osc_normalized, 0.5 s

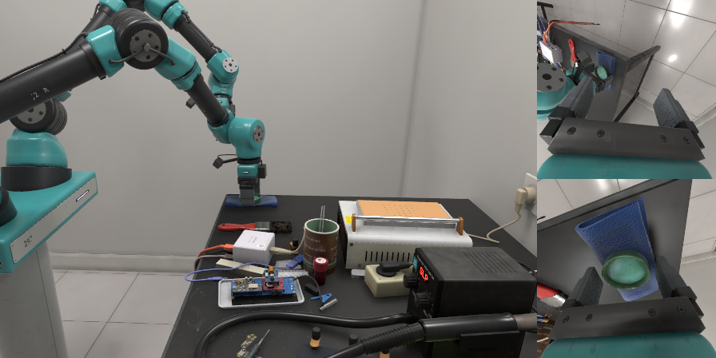R 642 143 29, 4 -1 -100, 15 99 0, 83. L 536 327 179, -1 -50 -87, 0 87 -50, 94. Camera 681 -981 460, 1 95 -32, 100 -1 1

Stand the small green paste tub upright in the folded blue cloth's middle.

[-0.162, -0.200, 0.466, 0.002, -0.008, 0.000, -1.00, 0.000, 0.000, 0.000, 0.000, 0.000, 0.000, -1.00]
